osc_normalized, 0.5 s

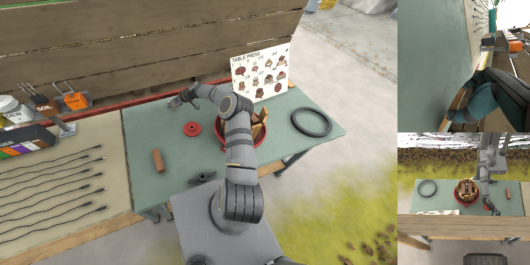R 672 41 78, 58 0 -82, -1 100 0, 29, tips 13 9 105, 13 65 105, 5 37 56. Base. Camera 8 134 748, 54 -20 -82, -34 -94 0

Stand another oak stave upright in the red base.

[0.068, -0.001, 0.394, -0.005, -0.120, -0.003, 0.64, 0.000, 0.000, 0.000, 0.000, 0.000, 0.000, 0.000, 0.003, -0.009, 0.000, 0.000, 0.000]
